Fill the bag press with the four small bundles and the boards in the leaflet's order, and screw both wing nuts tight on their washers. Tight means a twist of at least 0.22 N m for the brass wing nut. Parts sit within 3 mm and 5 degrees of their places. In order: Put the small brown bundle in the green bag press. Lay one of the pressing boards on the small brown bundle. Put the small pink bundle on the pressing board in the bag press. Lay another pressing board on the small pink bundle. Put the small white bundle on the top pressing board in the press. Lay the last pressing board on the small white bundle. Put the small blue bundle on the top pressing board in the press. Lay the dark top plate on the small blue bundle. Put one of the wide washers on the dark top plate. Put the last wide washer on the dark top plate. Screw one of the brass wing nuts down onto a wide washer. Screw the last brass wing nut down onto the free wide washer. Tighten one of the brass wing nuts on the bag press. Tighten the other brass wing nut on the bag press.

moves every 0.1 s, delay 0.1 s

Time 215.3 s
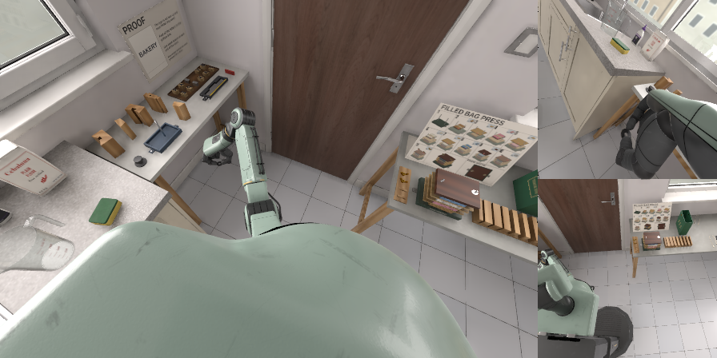C560 R446681371497600500400497492007t522537629i524572631m508553582r487550573e495647298 E534560

R500485500e501481499
R500489500e501484498
R500493500e501491499
hold
hold
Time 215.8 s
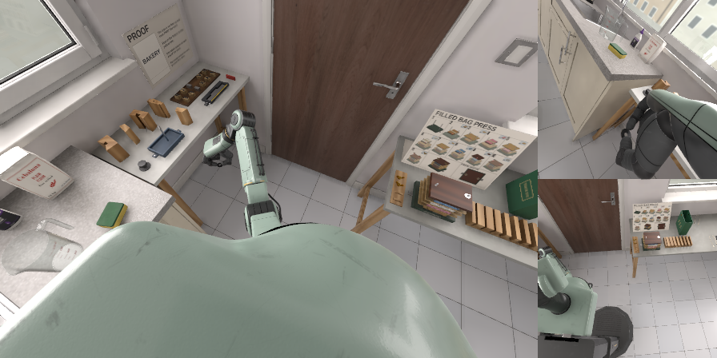C560 R446683371497600500400497492007t522537629i524572631m508553582r487550573e495647298 E534560

hold
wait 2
B500500496
B501500491
B502500486
B502500482
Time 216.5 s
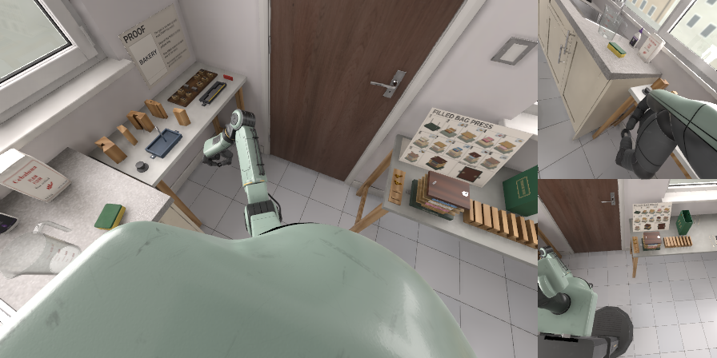C560 R446682371497600500400497492007t522537629i524572631m508553582r487550573e495647298 E534560

B502500477
R501500500 B503500472
B504500468
B504500464
B505500460
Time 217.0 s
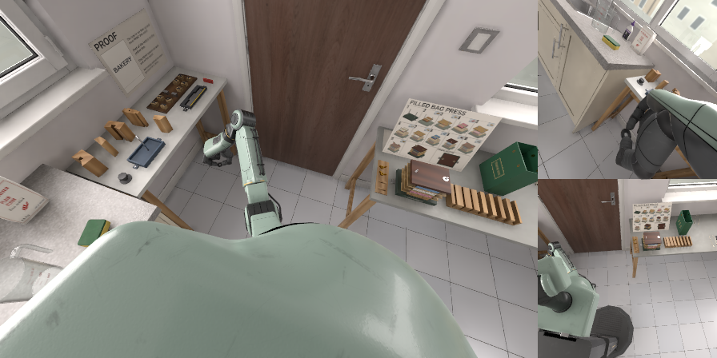C560 R446683371497600500400497492007t522537629i524572631m508553582r487550573e494647298 E534560

R501499500 B505500456
B505500452
B506500448
B507500445
B507500442
